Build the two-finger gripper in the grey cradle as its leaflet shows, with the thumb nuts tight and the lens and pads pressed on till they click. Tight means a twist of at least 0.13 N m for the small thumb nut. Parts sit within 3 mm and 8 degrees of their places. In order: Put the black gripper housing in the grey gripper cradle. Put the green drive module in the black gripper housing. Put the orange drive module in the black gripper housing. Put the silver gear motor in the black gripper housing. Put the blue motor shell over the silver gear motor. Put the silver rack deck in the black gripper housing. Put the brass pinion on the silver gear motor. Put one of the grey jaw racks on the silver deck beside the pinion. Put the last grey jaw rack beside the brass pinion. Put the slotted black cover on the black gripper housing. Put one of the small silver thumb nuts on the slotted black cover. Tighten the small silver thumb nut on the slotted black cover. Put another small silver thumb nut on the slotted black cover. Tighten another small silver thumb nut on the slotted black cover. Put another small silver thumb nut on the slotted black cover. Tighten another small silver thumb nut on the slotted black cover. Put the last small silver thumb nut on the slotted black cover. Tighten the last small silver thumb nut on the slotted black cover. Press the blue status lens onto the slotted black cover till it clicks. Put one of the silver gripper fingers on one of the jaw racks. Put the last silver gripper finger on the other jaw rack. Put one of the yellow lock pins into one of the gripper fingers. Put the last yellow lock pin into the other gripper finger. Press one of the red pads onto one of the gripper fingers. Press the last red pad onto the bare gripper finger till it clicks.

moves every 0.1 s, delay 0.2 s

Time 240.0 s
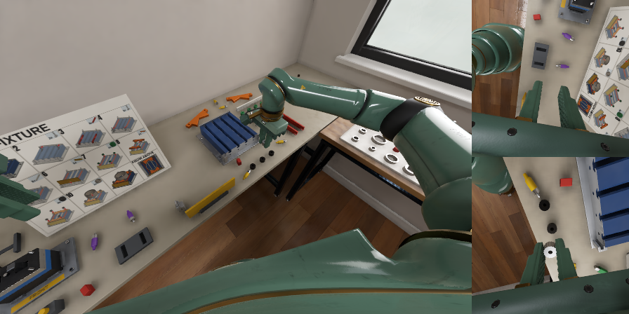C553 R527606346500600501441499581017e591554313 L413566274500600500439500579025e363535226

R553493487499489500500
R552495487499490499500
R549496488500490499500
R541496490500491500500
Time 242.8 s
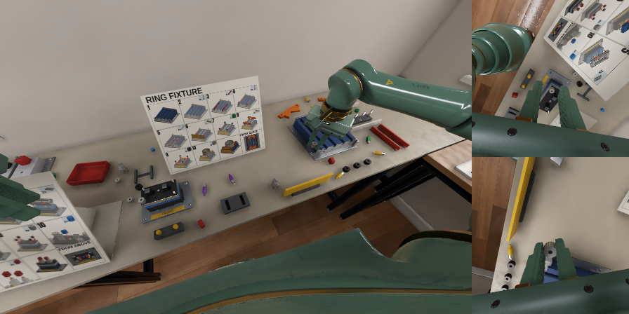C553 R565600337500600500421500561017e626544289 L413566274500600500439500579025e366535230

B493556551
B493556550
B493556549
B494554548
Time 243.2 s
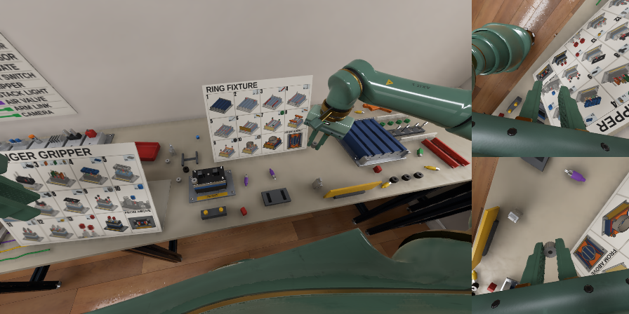C553 R565600337500600499421500561017e626544289 L413566274500600500439500579025e366535230

B494552546
B494550544
B494547542
B495544539
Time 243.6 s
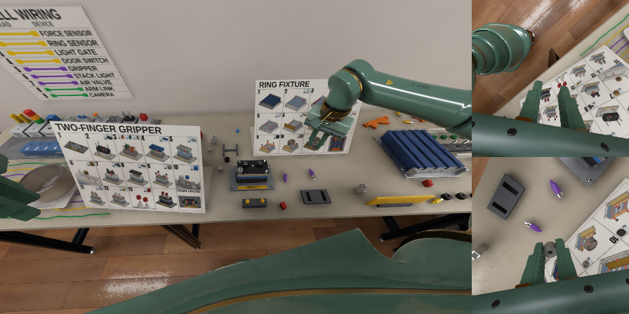C553 R565600336500600499421500561017e625544289 L413566274500600500439500579025e366535229

B496540536
B496536533
B496533529
L501499499 B497529525
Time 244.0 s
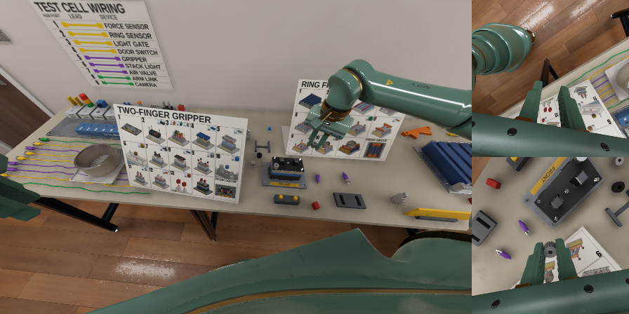C553 R565600337500600500421500561017e625544289 L413566274500600500439500579025e365535229

B498524521
B498519517
B499515513
B499510509
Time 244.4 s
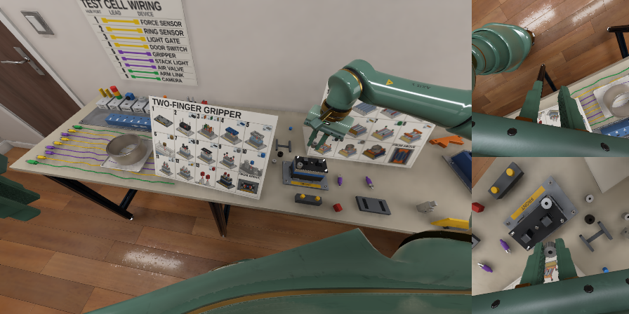C553 R565600337500600500421500561017e623544290 L413566274501600500439500579025e365535228

hold
hold
hold
R500500500500499500500
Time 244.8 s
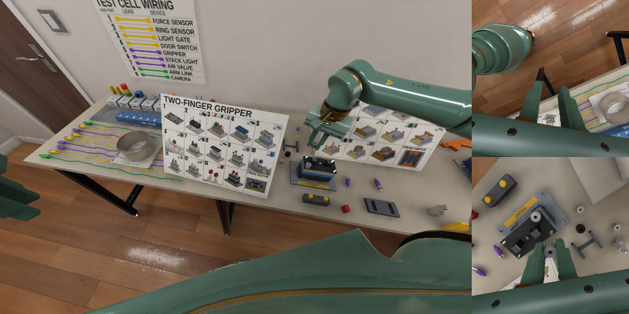C553 R565600337500600500421500561017e622544290 L413566274501600500439500579025e364535227

hold
hold
R501499500
hold
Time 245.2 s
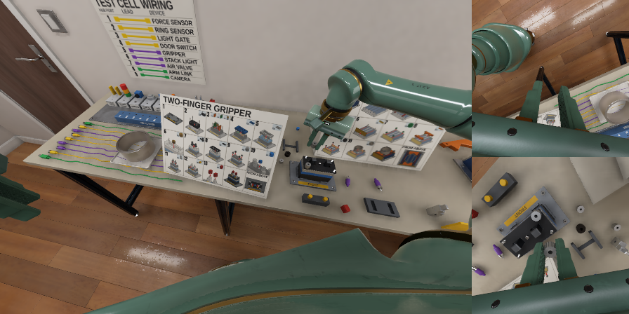C553 R565600337500600500421500561017e622544290 L413566274500600500439500579025e363535226

hold
hold
R510501498500498500500
R521503496500496500500
R531505493500494500500
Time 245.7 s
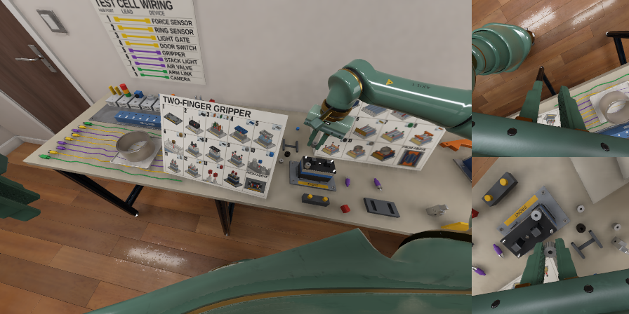C553 R565600337500600500421500561017e621544290 L413566274500600500439500579025e363535226

R537506492500493500500
R536508493500492500500
R532512494500493499500
R521515496500494499500
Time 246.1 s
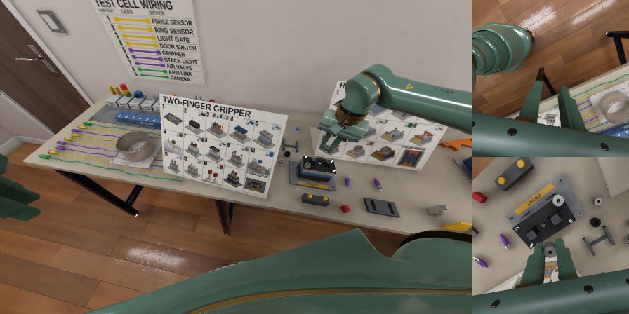C553 R578602334500600500416500554017e627542281 L413566274500600500439500579025e363535226

R509516498500495500500
R503510499
hold
hold
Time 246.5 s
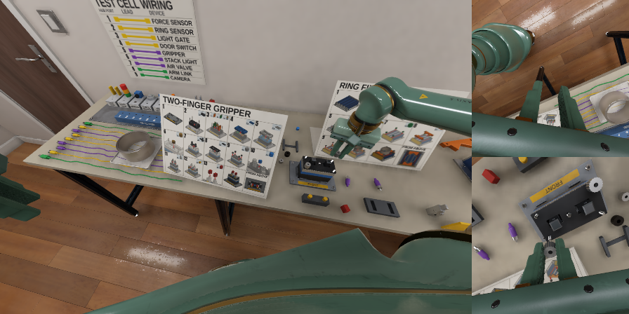C553 R587609333500600500411500545017e630541275 L413566274500600500439500579025e363535226

hold
R500500500
R500502500
R500504500
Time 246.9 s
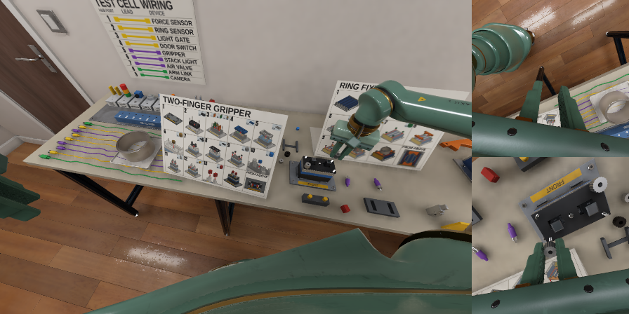C553 R587609333500600500411500545017e630541275 L413566274500600500439500579025e363535226

R500505501
R500505501
R500504500
R500504500
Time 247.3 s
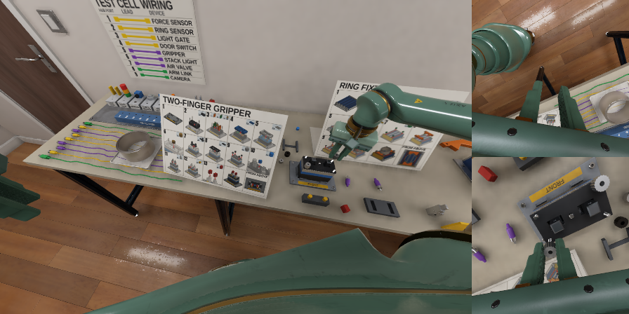C553 R587611333500600500411500545017e630541276 L413566274500600500439500579025e363535226

R500504500
R500504500
R500504500
R500503500
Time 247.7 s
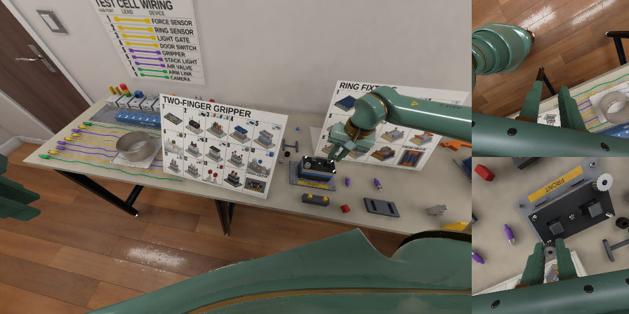C553 R587613333500600500411500545017e630542276 L413566274500600500439500579025e363535226

R500504500
R499505500
R499505500
R499504500
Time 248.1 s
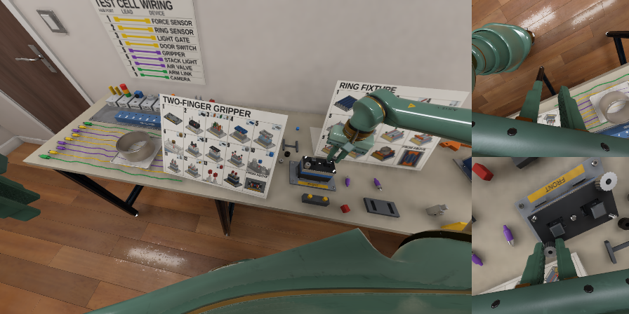C553 R587615333500600500411500545017e629542276 L413566274500600500439500579025e363535226

R500500500
hold
R499500500
hold
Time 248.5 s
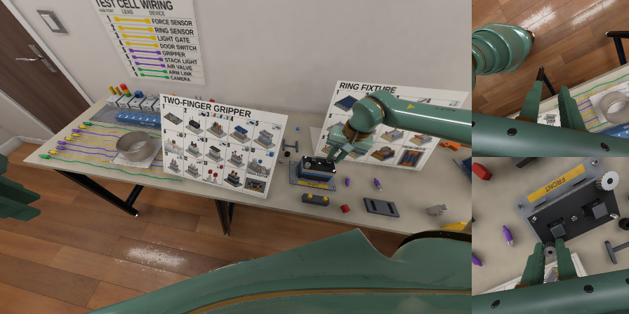C553 R588616333500600500411500545017e629542276 L413566274500600500439500579025e363535226

hold
hold
R500500500
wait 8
R500500500500518500505
R499500500501537500500
R499500500501543500500
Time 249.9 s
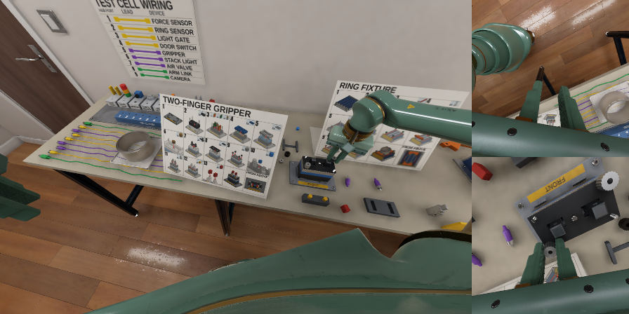C553 R588616333500600500412500548017e629542276 L413566274500600500439500579025e363535226

R499499500500543500500
R499499500500543500500
R499499499501543500500
R499499499501544501500
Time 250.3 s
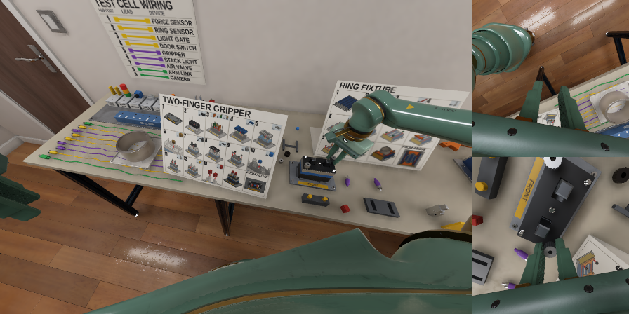C553 R587616333500600500460500592017e629543276 L413566274500600500439500579025e363535226

R499499500500537501515
R499499499500502500506
R500500499500465500500
R501500500500448500500
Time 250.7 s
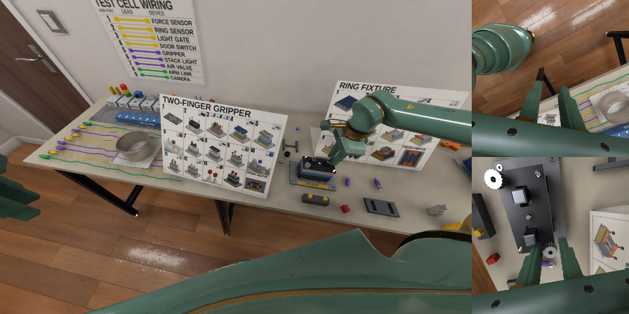C553 R587615333500600500512500599030e629543276 L413566274500600500439500579025e363535226

R501500500500445500500
R500499500500445500500
R500499500499445500500
R500500500499445500500
